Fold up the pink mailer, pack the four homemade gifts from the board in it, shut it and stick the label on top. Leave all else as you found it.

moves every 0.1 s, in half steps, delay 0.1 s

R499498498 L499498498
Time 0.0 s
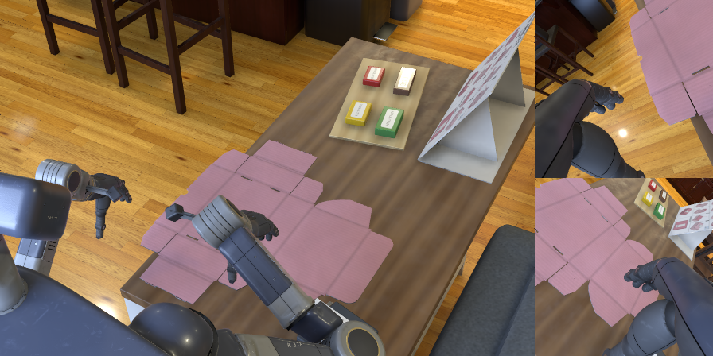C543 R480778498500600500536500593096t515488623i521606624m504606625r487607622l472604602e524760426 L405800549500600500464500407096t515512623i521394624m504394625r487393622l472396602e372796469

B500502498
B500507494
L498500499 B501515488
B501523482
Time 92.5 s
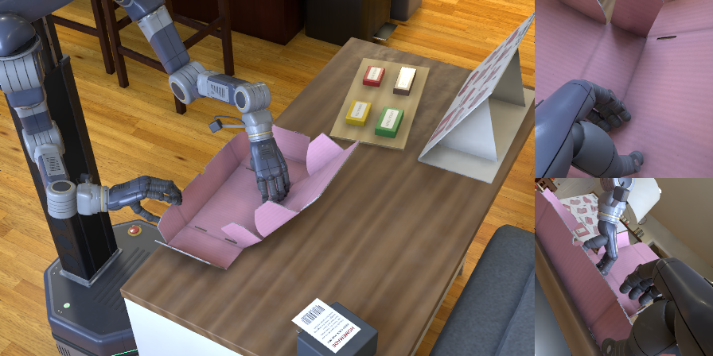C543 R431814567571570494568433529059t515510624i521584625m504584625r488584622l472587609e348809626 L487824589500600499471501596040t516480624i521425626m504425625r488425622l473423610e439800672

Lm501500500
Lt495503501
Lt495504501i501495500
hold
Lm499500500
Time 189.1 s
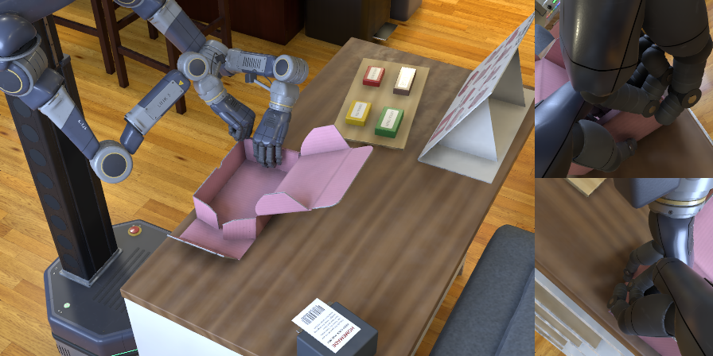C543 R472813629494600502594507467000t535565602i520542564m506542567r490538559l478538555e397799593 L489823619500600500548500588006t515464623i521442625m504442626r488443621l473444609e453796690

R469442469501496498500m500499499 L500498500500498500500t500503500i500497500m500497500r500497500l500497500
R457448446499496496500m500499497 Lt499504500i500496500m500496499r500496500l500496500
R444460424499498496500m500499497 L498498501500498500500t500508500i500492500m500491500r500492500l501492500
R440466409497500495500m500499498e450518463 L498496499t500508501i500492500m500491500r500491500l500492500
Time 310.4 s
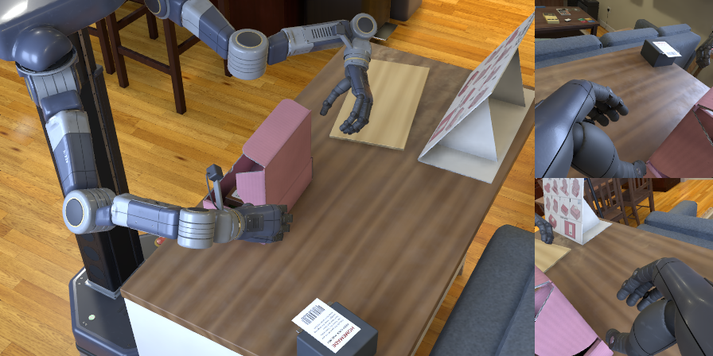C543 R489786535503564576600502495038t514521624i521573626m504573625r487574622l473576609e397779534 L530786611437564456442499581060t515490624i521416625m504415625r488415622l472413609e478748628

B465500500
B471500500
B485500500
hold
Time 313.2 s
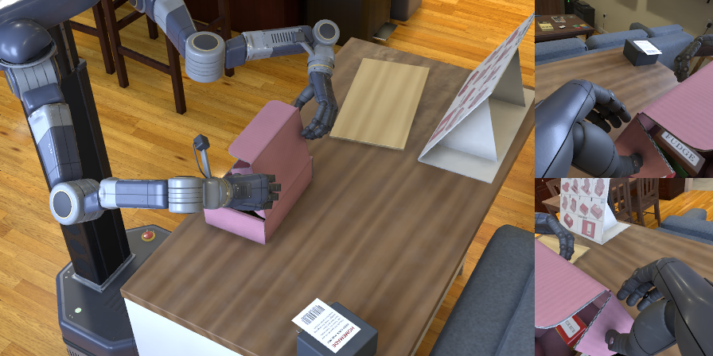C543 R484786557508567573600493496039t515520624i521573626m504573625r487574622l473576609e389784545 L509785604443568453442507581040t514482625i521427625m504426626r488426622l472424609e456748625

R475508516487500473500 L475510516486500475500t501499500
R475510516487500473500 L475510514487500473500
R475512514487500473500t500501500 L475512514485500473500t501498500
R477512514484500475500 L475514514484502475500e481514495
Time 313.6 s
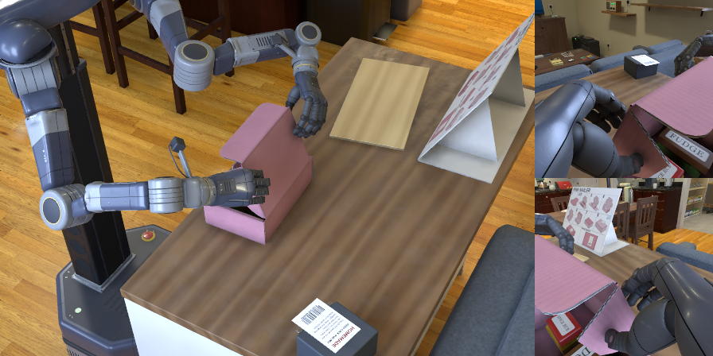C543 R479788559522572566596472498038t515521625i521574626m504573625r487574622l473576609e380793551 L505788607458572445445527579039t515482625i521427625m504427626r488426622l472424609e449752622

R477514514484500475500t500500499 L477514514486502475500t501498500
R479514515486500475500 L480514513488500476500
R487508509492500485500 L487510509492500485500t500498500
R496502505
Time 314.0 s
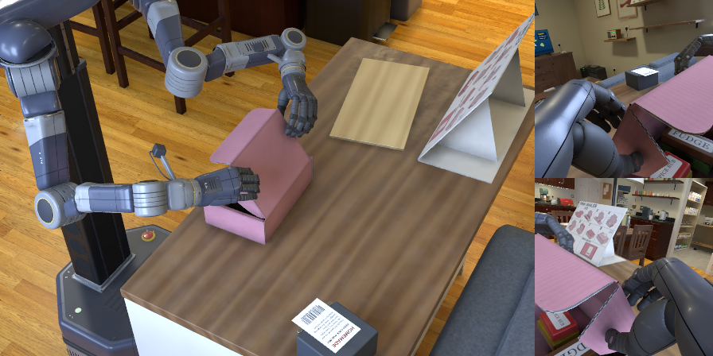C543 R475791562537573558589454501038t515520624i521574626m504573625r487574622l473576609e373802561 L501791609471573438453545575038t516480625i521427625m504427626r488426622l472424609e444756621

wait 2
Li501500501
hold
R497498503 L496498501
Li500501500
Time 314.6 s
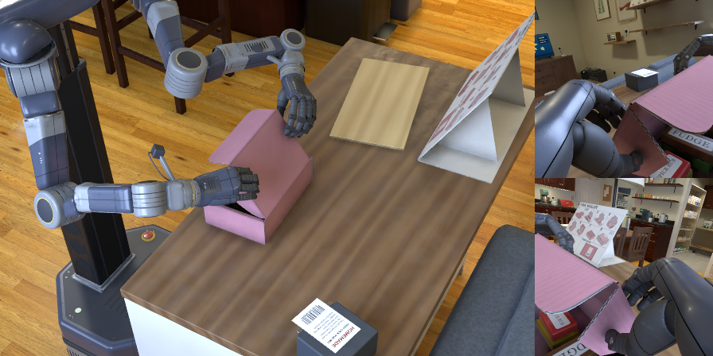C543 R475791562536573558589455501038t515520624i521574626m504573625r487574622l473576609e373802561 L501791609471573438453545576038t515480625i521426626m504427626r488426622l472424609e444756621

R497498503 L496498501
Lt500499499i499502499
hold
Rt501501501 L498498501
R495502505497500495500 L495502505497500495500t500501500i500500499m500499500r500499500l500499500
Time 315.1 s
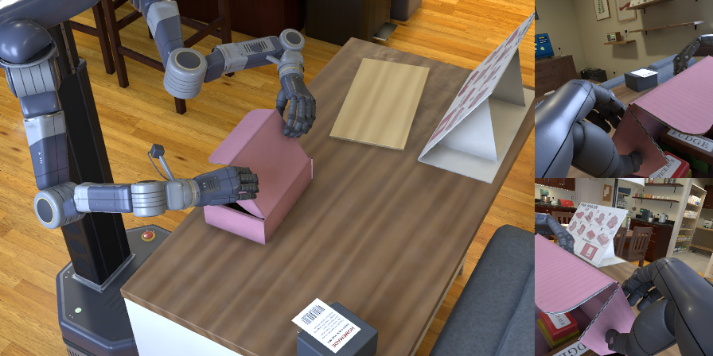C543 R475791562536573558589455501038t515520624i521574626m504573625r487574622l473576609e373802561 L500791609471573438453545576038t515480624i521426625m504427626r488426622l472424609e444756621

R487510509494500486500 L487510509492500485500
R480516511489500478500i500499500 L482516512487500480500
R480516511486500475500 L480518511486500477500i500500501
R485514510489500480500 L493510519492498485500e487540509
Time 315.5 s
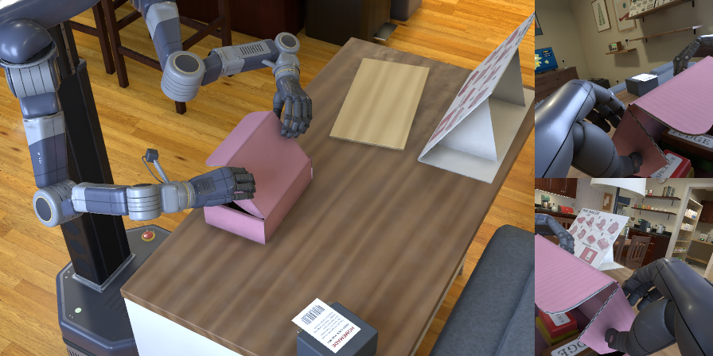C543 R473793563543572555584446504038t515521625i521574626m504573625r487574622l473576609e370805567 L498793610478572434457554573039t514481624i521426625m504426626r488425622l472423609e442759621

Rt500500499 L515492529501498502500e492594537
R497502503499498498500i501498499 L521472531508496515500e495610555
Rt500499499 L505450526511492520500e495582548
R499498502 L489434516512486516500e488548528
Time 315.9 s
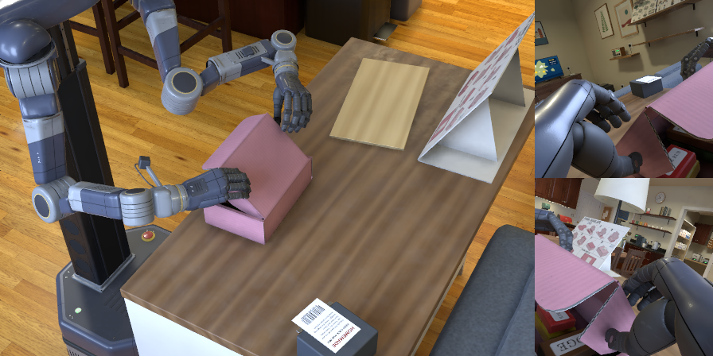C543 R471795564550570551579439507038t515521624i521574625m504573625r487574622l473576609e368808572 L500790616479573435455552572039t515481624i521426626m504426626r488425622l472423609e439779630

Ri500498500 L476434504514478508500
Ri500499500r500499500l500498500 L465442490520472502500
Rt500505500i499498500m500499500r500495500l500495500 L458456474527464493500
Rt501507500i499497500 L454472464533460486500
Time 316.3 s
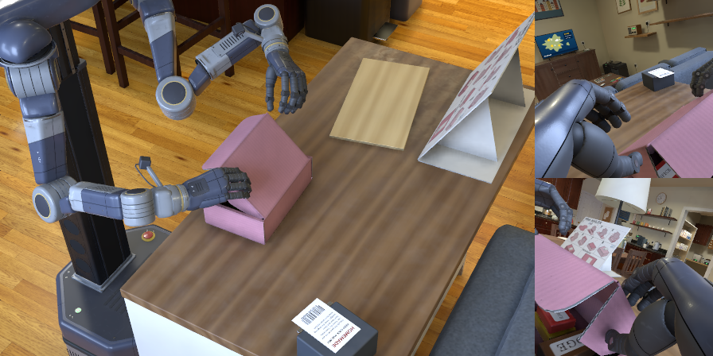C543 R471795564549570551579439507039t515520624i522574625m504573625r487573622l473576609e368808572 L496778616484579440442541570039t515481624i521426626m504426626r488425622l472423609e433781629

L451480461533458484500
Rm500498500r500498500l500498500 L449488459531460484500
Rt500501500r500498500l499498500 L445500453531464484500
Ri500496500m500498500r500498500l499497500 L441512450530466483500e404526554
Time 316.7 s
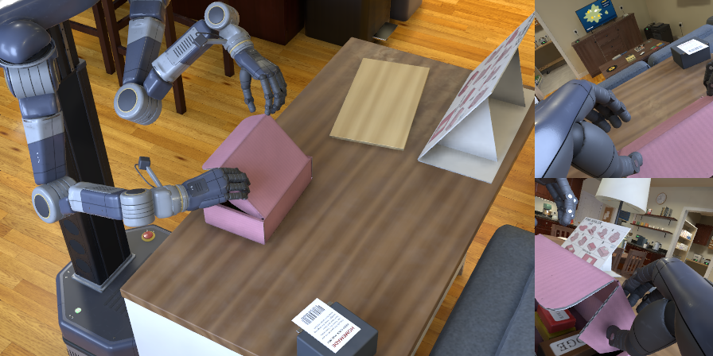C543 R471795564549570551579439507033t515525624i521574626m504572625r487569622l473571609e368808571 L486774608509592461425532558039t515481624i521426626m504426626r488425622l472423609e408786632

Rr500498500 L438520447527468485500
Rt499501500 L448520456520476487500
Rt499500500 L474510480510488493500
hold
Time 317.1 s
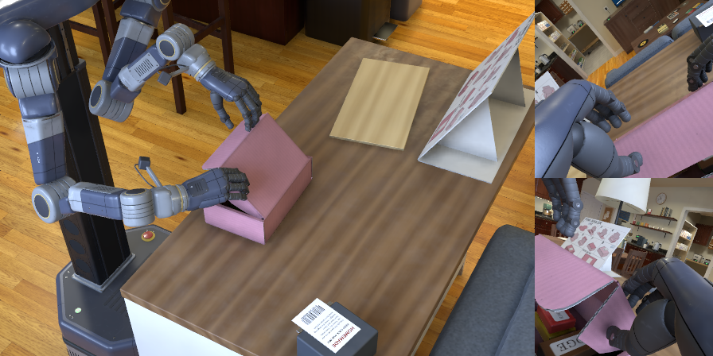C543 R471795563550570551579439507033t515524624i521574626m504570625r487566622l472568609e368808571 L474778597526595484417531546039t515481624i521426626m504426626r488425622l472423609e391791644

Ri500497499
L499500504
R498500501 L499504502
R494500498t500499500i500498500 L504514499
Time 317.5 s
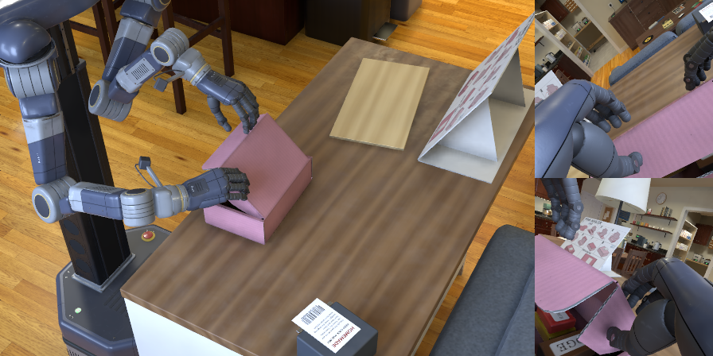C543 R471795564549570551579439507033t514524624i521573625m504570625r487566622l472568609e368808571 L474778596527595485416531545039t515481624i521426626m504426626r488425622l472423609e391792644

R493500494 L509520498
R493498494500502500500t501500500 L511522499
R495498496 L509522498
R496498499 L509520498499500502500
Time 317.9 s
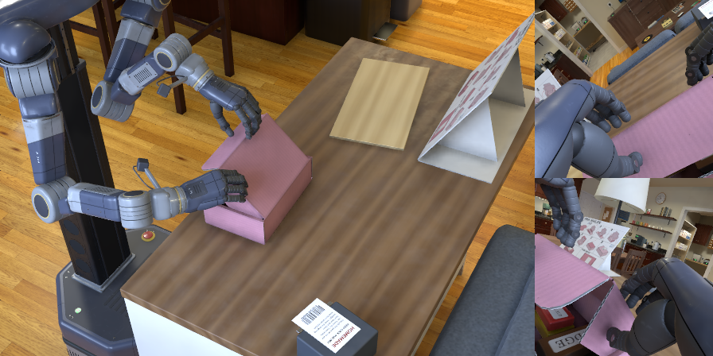C543 R470795562550570551579439506034t515523624i521573626m504570625r487566622l472568609e367808572 L476783595527595486416531545039t515481624i521426626m504426626r488425622l472423609e392794647

R496500499t500497500i500500499m500503500r500508500l500508500 L509518498501500502500
L509518498501500502500
L511518497t501500501
L511518497501500502500
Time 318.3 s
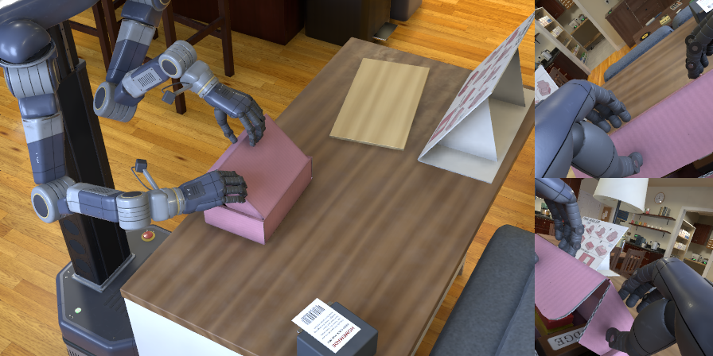C543 R470795561550570551579439506036t515521624i521573625m504572625r487572622l472574609e367808572 L477787595525596486416529546040t515481624i521426626m504426626r488425622l472423609e393795647

R496494491501500504500 L509516498
R489484466506500514500 Lt500498500
R476478445510500517500
R461478437508500515500e493474450 Lt500497500
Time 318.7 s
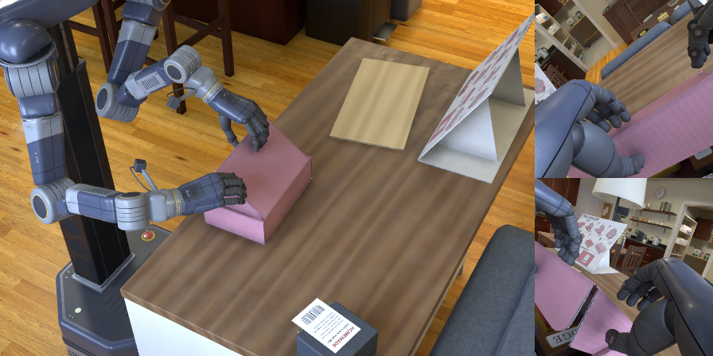C543 R468793556545572553583444505038t515520624i521573625m504573625r487574622l472576609e368805565 L479790594524596487416527546041t515483625i521426626m504426626r488425622l472423609e394795647

R462482450506500510500 Lt500497500
R479488478 Lt501496500
hold
Lt501497499
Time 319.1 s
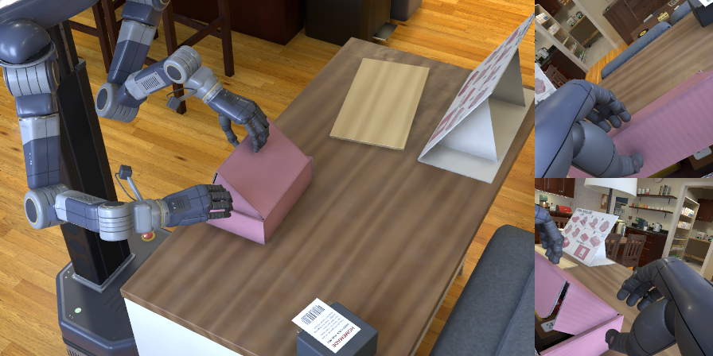C543 R461790547541572556586449502038t515520624i521573625m504573625r487574622l472576609e367802560 L479789594524596487416527546040t515481625i521426626m504426626r488425622l472423609e394795647

Lt501497499
hold
hold
L491520504493502488500
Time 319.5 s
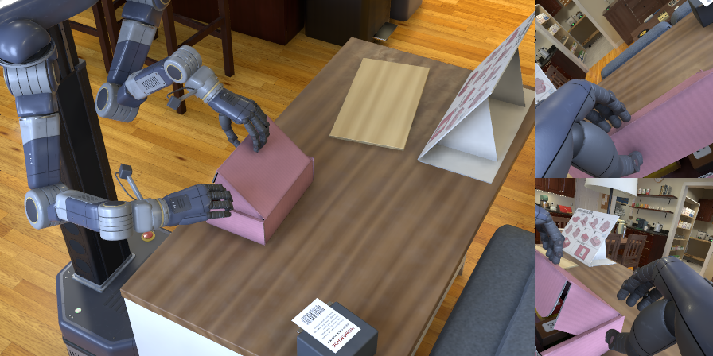C543 R462790547541572556586449503038t515520624i521573625m504573625r487574622l472576609e367802560 L479790594524596487416528546039t515480624i521426626m504426626r488425622l472423609e394795647

L483538508486502477500
L480542513483502472500t501499500
L479540515483502472500e559562645
L480542511486500475500i501500500e585548636
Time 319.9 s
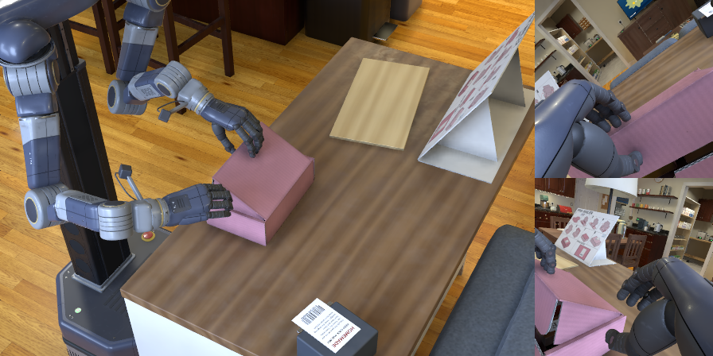C543 R462790548541572556586449503038t515520624i521573625m504573625r487574622l472576609e367802560 L476797595540589478422546544039t515480624i521425626m504425626r488425622l472423609e396806666

L485540510489500480500t501499500e585526605
L490524507i500501499m500501499e552508558
L495508503t500499500e517500515
L498502501500500500500
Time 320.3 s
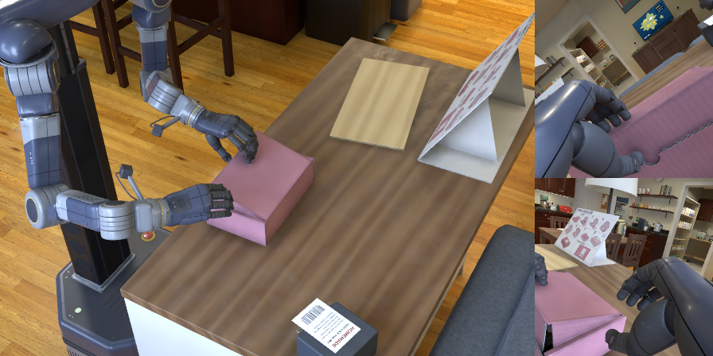C543 R462790548541572556586449503038t515520624i521573625m504573625r487574622l472576609e367802560 L474803596550582472429557540041t516480624i521424625m504424626r488425622l472423609e412813689

L498500501
Li500502500
L497498503501500502500m500503500
L489494503507498512500i500503500
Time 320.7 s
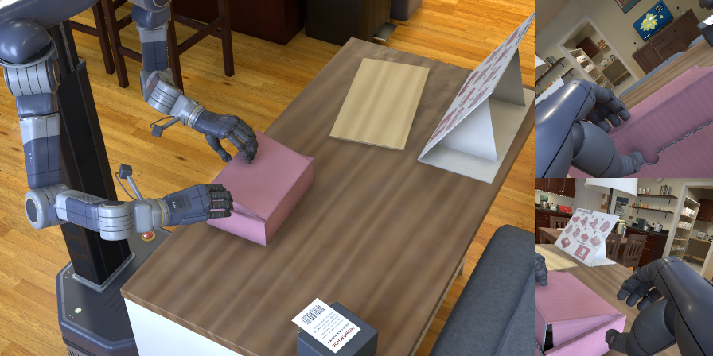C543 R462790547541572556586449503038t515520624i521573625m504573625r487574622l472576609e367802560 L474803596550582472429557541041t515480624i521424625m504424625r488425622l472423609e413813690

L479490500512498522500t500501500
L477498500511500522500t500501500m500503499e470494452
L481510501508500515500m500503499e495498480
L489522503504500507500e510502501
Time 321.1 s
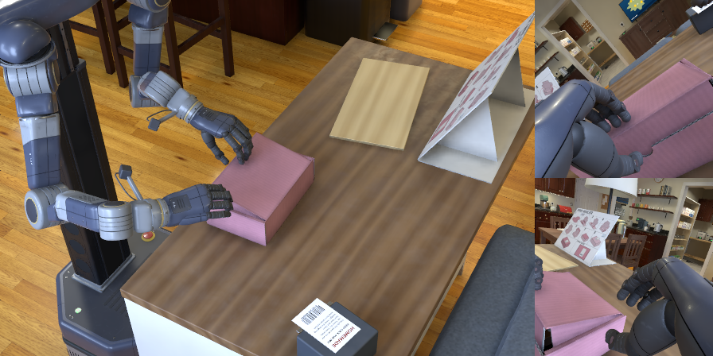C543 R462790547541572556586449502038t515520624i521573625m504573625r487574622l472576609e367802560 L469803596538590479421544544039t515480624i521427625m504425625r488425622l472423609e406812681

L495528505503500505500i500499500e518504516
L496530505e523504521
L497528503e521504522
L499516502
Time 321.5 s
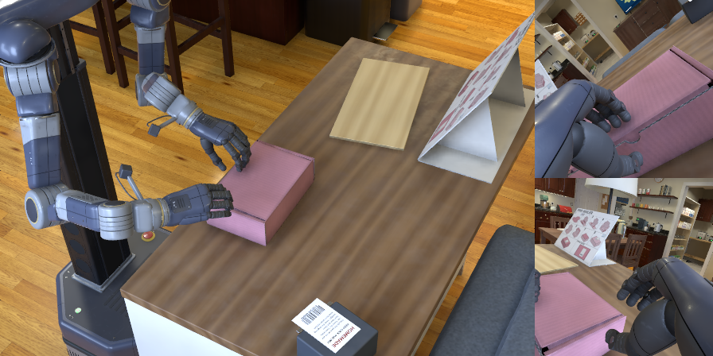C543 R462790547541572556586449503038t515520624i521573625m504573625r487574622l472576609e367802560 L468809596536591481420541545039t515481624i521426625m504426625r488425622l472423609e411812685

L499504502
hold
hold
R520498472488524497500t500505500i500497500m500496500r500496500l500495500 L502470509500504500500t500496500i500504500m500504500r500504500l500504500
R541496443476548495500t500506500r500495500 L506440514500510500500t500495500r500505500
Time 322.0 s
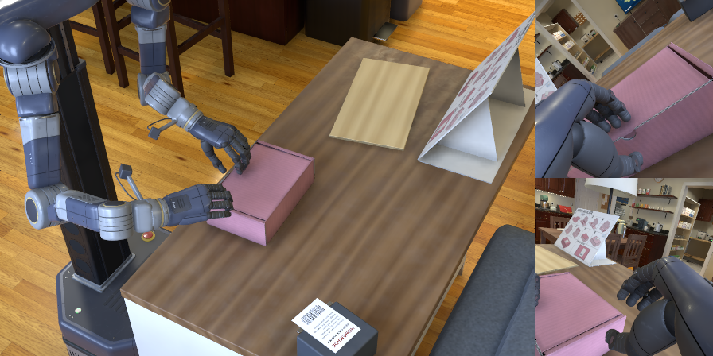C543 R462790546543573554586449501038t515520624i521573625m504573625r487574622l472576609e367802560 L468809597535592481420540545039t515481624i521426625m504427625r488425622l472423609e411812685

R545494434474556495500i500497500m500496500r500495500l500495500 L519432520499518502500i500504500m500504500r500505500l500505500
R548494432474558495500t500503500i500497500m500496500r500496500l500497500 L538442527501526502500t500496500i500504500m500504500r500505500l500505500
R550494431472560494500t500502500 L559452535503534505500t500496500i500504500m500504500r500505500l500505500
R550494433473558492500i500497500 L574460539505542505500t500496500i500504500m500504500r500505500l500505500
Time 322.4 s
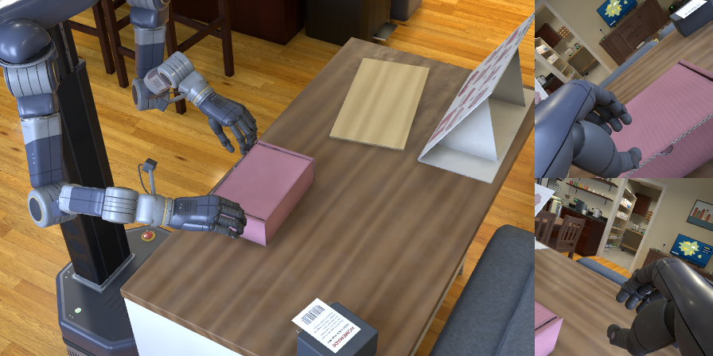C543 R474790530560578517579444476027t515526624i521569625m504568625r487568622l472570609e368804564 L474796601530592476428538558028t515475624i521432625m504432625r488432622l472430609e409812679

R549498437473556492500t501506499i500499500 L577466538505546504500t500496500i500504500m500504500r500505500l500506500
R548502439473552492500t500501500i500499500 L572470533503546503500t500496500i500504500m500504500r500505500l500506500
R547508443475546491500t500504499m500499500 L569474530506548502500t500496500i500504500m500504500r500505500l500506500
R548518447476540489500t500497500m500500501 L567478529506548502500t500496500i500504500m500504500r500505500l500506500
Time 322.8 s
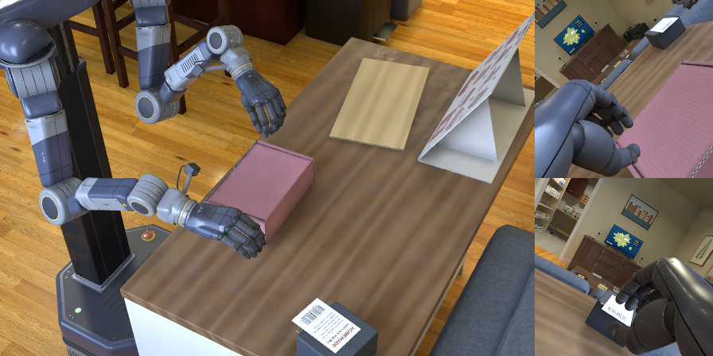C543 R485790513563574477562434459022t515530624i521567625m504566625r487567622l472569609e374805567 L490789608517594472450533580018t515470624i521437625m504437625r488438622l472437609e417806658

R546532453478532490500 L563484526508550502500t500496500i500504500m500504500r500505500l500506500e610442439
R545540459480524490500 L558488524508548502500t499496500i500505500m500504500r500506500l500506500e606442463
R533534472484516491500 L541490518506536502500t499496500i500505500m500504500r500506500l501505500e579456485
R520524487489508495500m500500499 L526494511504524499500t500495500i500505500m500504500r500505500
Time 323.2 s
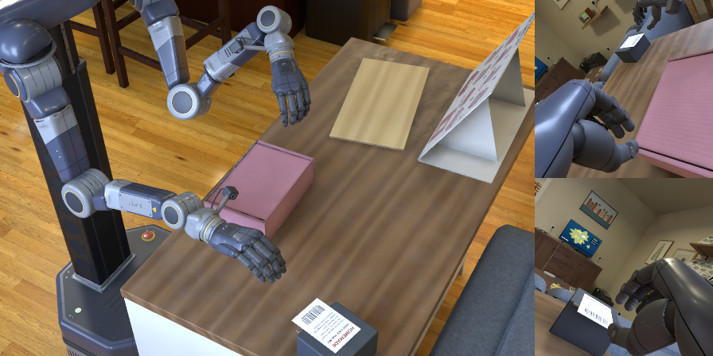C543 R495797502561564453548423457024t515527624i521567625m504566626r487567622l472569609e385806574 L503786613505596473482528594008t515466624i521442625m504442625r488445622l472444610e440794644

R511516489491506495500 L516496509504518499500t500495500i500505500m500504500
R512514487493506496500 L514496508502516501500t500495500i500505500m500504500
R514514485493506496500 L517496507502516501500t500495500i500504500m500504500e537490515
R513516489 L519498505502514501500t501491497i500505498m500502499e539498530
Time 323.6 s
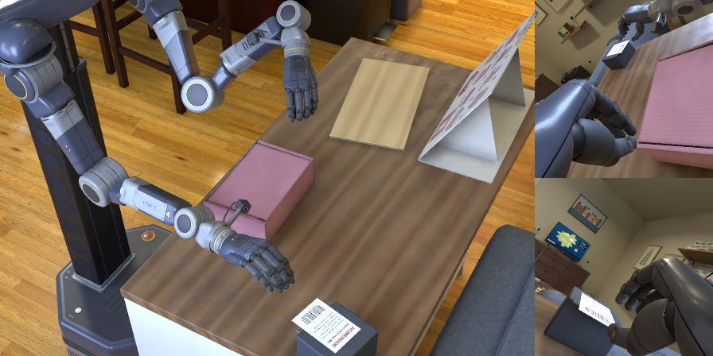C543 R499801498560558445543419461024t515527624i521567625m504566625r487567622l472569609e397803585 L508785615501597475498525597000t515460625i521448626m504448625r488449622l473447609e452788645

R508516500498502499500 L513500506502508501500t503477490i499513494m501506497e527502524
R499504502 L501500504t504470485i498517492m501507496
Lt503481491i498513495m500505498
R494496498 L496498501500500500500t502491497i498508498m500502500
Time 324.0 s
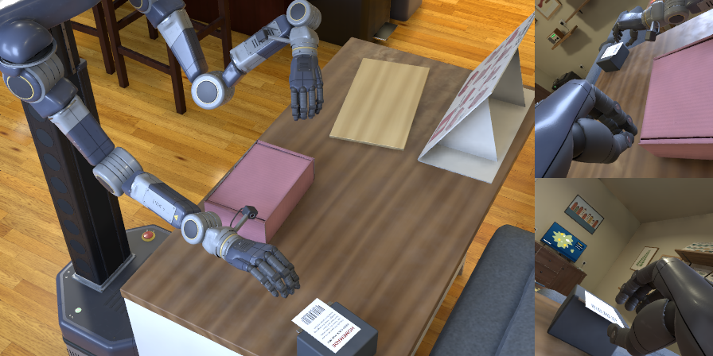C543 R501803498560557445542418461024t515527624i521567625m504566625r487567622l472569609e401802588 L510785616500597476502524597000t515453623i523448626m504450624r488449622l473447609e455789649

Lt500502500i498503499m500500501
Li500503499
Li500502499
R498496499
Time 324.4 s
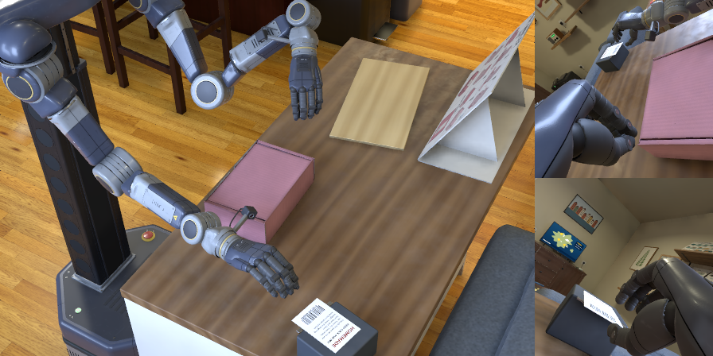C543 R501804498560558445542418461024t515527624i521567625m504566625r487567622l472569609e401802588 L510785616499597476502524597000t514459624i521451625m504450625r488449622l473447609e455789649

R499494498
Lm500501500
hold
hold
R511512491498502499500e541476516
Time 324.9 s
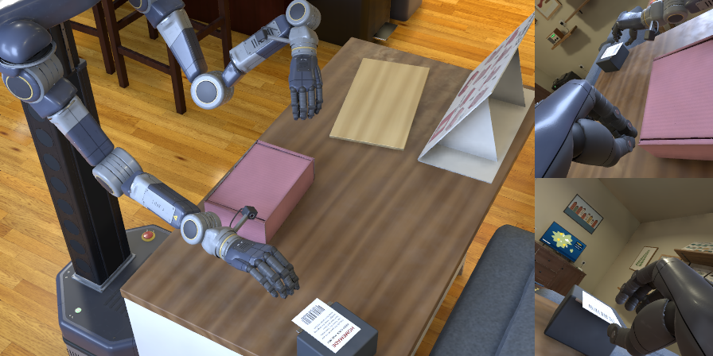C543 R501803497560558444542418461024t515527624i521567625m504566625r487567622l472569609e401802587 L510785616499597476502524597000t514459624i521451625m504450625r488449622l473447609e455789648

R523526484e569456519
R531524486500502500500e563452505 Li501499500
R526514480e547458486 Lt501496498
R524506480e538462475
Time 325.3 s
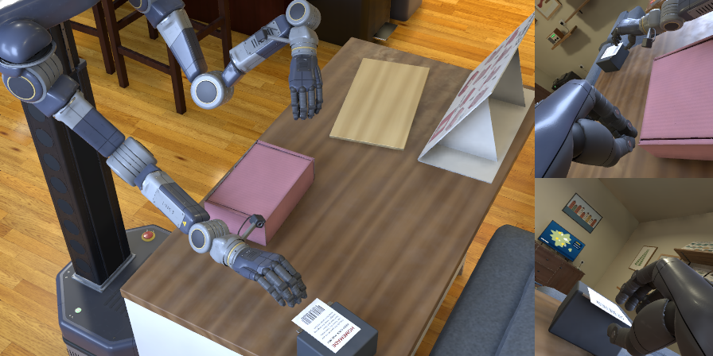C543 R506808494559557443541418461024t515527624i521567625m504566625r487567622l472569609e414793589 L510785616499597476502524597000t514459624i522451625m504450625r488449622l473447609e455788648

R520502481e530464473
R510498488e518476480 Li500498500
Re507490491 Lt500496499
hold
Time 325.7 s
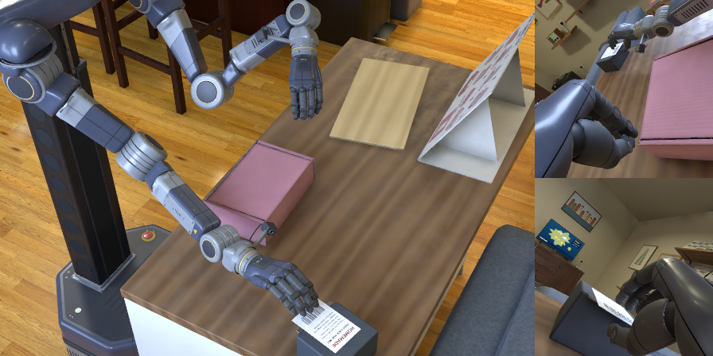C543 R510809490559557443541418461024t515527624i521567625m504566625r487567622l472569609e418788586 L510785616499597476502524597000t514460623i522451625m504450625r488449622l473447609e455788649

hold
R498498501
hold
Rt500504500i500497500m500496500r500495500l500495500
hold
Rm500496500r500495500l500495500
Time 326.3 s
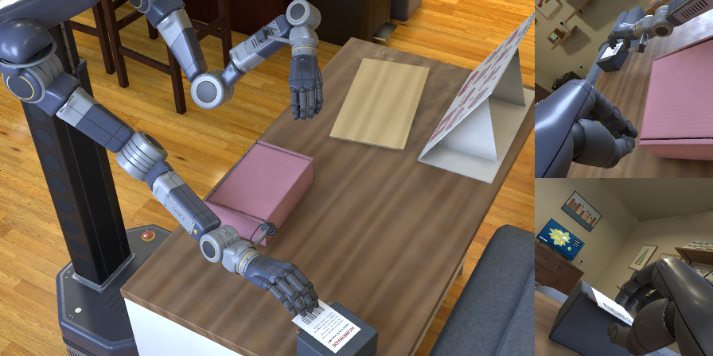C543 R510809490559557443541418461021t515529624i521565625m504564625r487564622l472567609e418788586 L510785616499597476502524597000t513460623i522451625m504450625r488449622l473447609e455788649

Rt500503500i500497500m500496500r500495500l500495500
Rt500503500m500496500r500495500l500495500
Ri500497500m500496500r500495500l500495500
Rt500503500i500497500m500495500r500495500l500494500 Lt501497499
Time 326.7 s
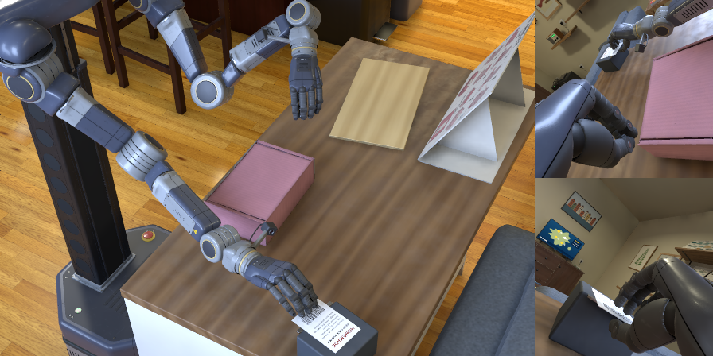C543 R510809490559557443541418461013t515533624i521562625m504559625r487558622l472561609e418788586 L510785616499597476502524597000t513460623i522451625m504450625r488449622l473447609e455788649

Rt500503500i500497500m500496500r500495500l500495500
Rt500503500i500497500m500495500r500495500l501495500
Rt499503500i500497500m500495500
Rt499503500i500496500l500498500
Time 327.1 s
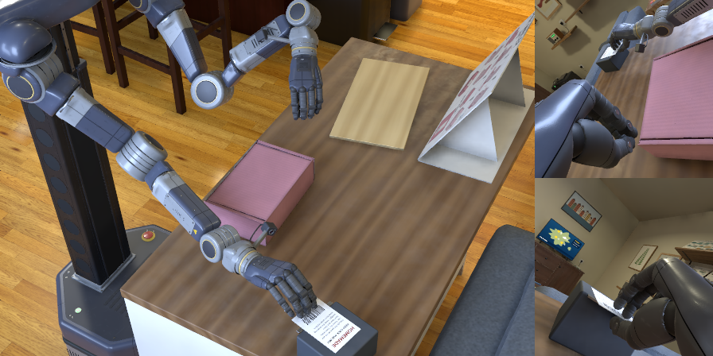C543 R510809490559557443541418461005t516536624i521558625m504554625r487552622l473554609e418788586 L510785616499597476502524597000t513460624i522451625m504450625r488449622l473447609e455788649

Rt500499500m500500499
Ri500496500m500501499
Ri500496501
Ri500496500
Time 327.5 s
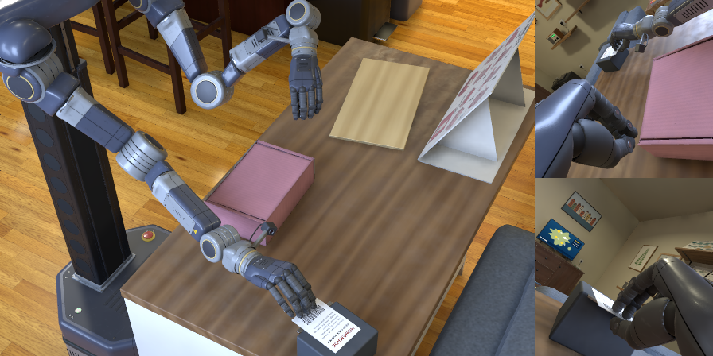C543 R510809490559557443541418461004t515535624i521554626m504554625r487551622l472553609e418788586 L510785616499597476502524597000t513460624i522451625m504450625r488449622l473447609e455788649

Rt500504499i500499499
Rt500508498i500498498m500498500r500498500l500498500
Rt501512497i500496498m500497499
Rt501512497r501498499
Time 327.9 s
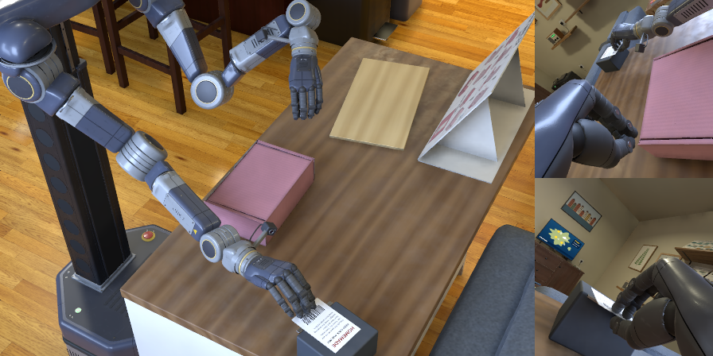C543 R510808490559557443541418461002t515537624i521553625m504554625r487551622l472552609e418788586 L510785616499597476502524597000t513460624i522451625m504450625r488449622l473447609e455788649

Rr501497498
R498500499i499495498m500496499r501496498l500499500
Ri499494498m500496498r500497499
hold
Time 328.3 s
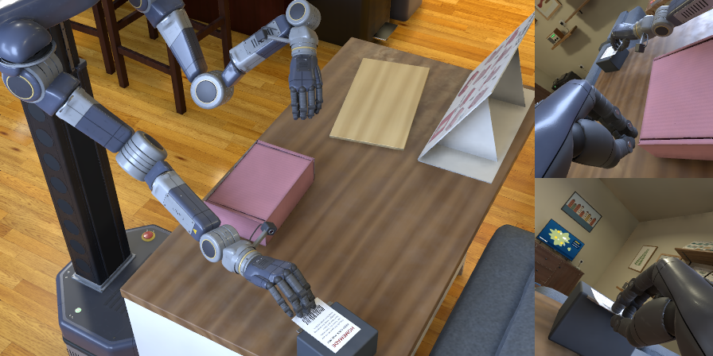C543 R510808490559557443541418461000t515538624i521553625m504553625r487550622l472551609e418788586 L510785616499597476502524597000t513460624i522451625m504450625r488449622l473447609e455788649

R496494501502500501500
R493482504 Lt500497499
R489472509t501510497m501496499r501497499l500499500
R484464512
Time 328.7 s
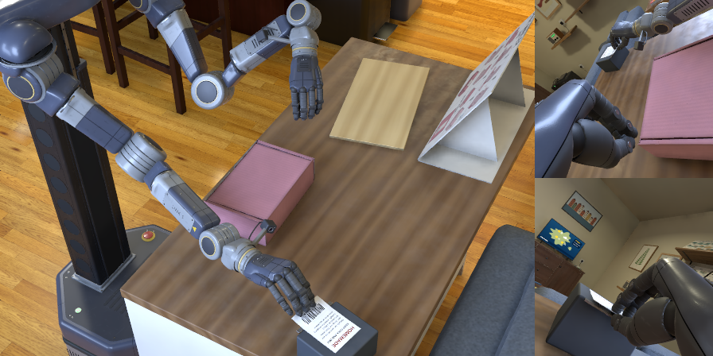C543 R510805491559558443542418460000t516540624i521552625m504551624r487549622l472550609e416790587 L510785616499597476502524597000t513460624i522451625m504450625r488449622l473447609e455788649

R481458515
R481458515
R478458519
R473456522
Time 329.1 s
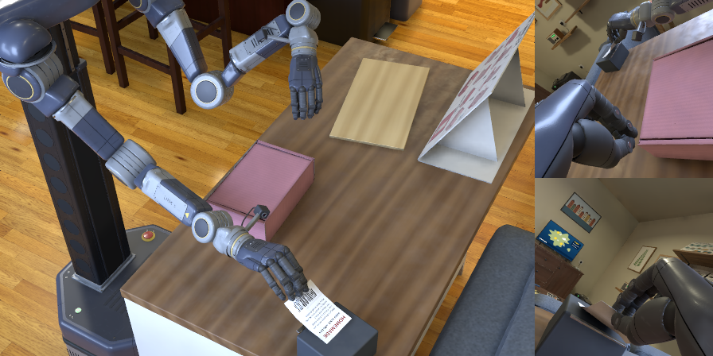C543 R506797494559558443542418460000t516541624i521552625m504551625r488548621l472549609e407798585 L510785616499597476502524597000t513460624i522451625m504450625r488449622l473447609e455788649

R467456528
R466454534
R465442536 L498498501
R465422536
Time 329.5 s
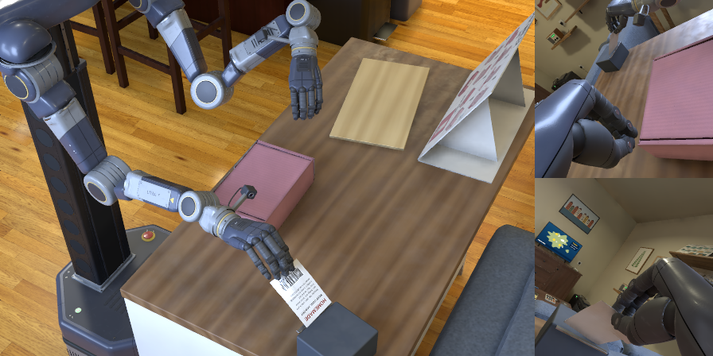C543 R498786501559557443541418460000t516541624i521552625m504551625r488548621l472549609e395804581 L510785616499597476502524597000t513460624i522451625m504450625r488449622l473447609e455788649

R473432530
R487468515
hold
hold
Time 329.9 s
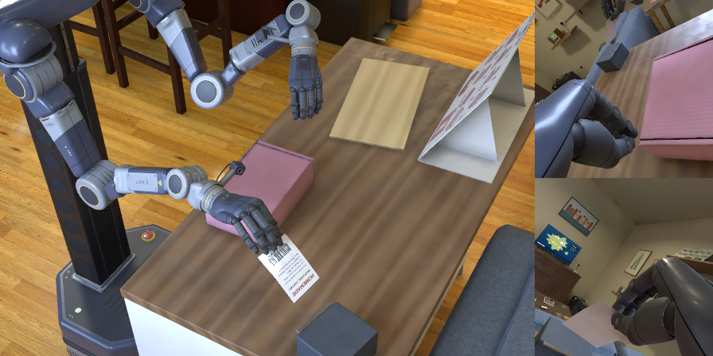C543 R495777505559558443542418460000t516541624i521552625m504551625r488548621l472549609e393804579 L510785616499597476502524597000t513460624i522451625m504450625r488449622l473447609e455788649

hold
R487496546500494500500 L497502497500502500500
R479496592500490500500 L494504492
R477498606500490500500 L494504490500504500500
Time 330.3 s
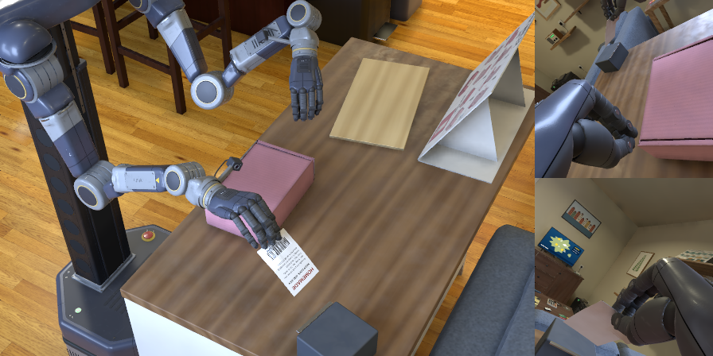C543 R493777514561558446543418462000t516541624i521552625m504551625r488548621l472549609e388807583 L509786615499597476503524597000t513460624i522451625m504450625r488449622l473447609e455789648

R477496606500490500500 L494506490t501496499
R477498604500488500500 L496506491498504499500
R477500604500488500500t500507497i500493497 L496506491
R477500606500488500500 L497506489500504500500
